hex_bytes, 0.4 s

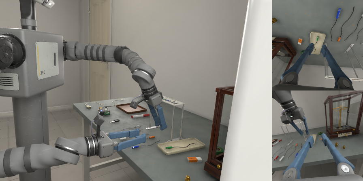R 24 315 664, 87 0 49, 49 0 -87, 30. L 128 338 842, 36 92 16, -40 0 92, 30. Camera 475, 1 21 98, 100 -5 0

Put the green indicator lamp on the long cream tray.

800800800800800800C188097F97D5800800800C1C
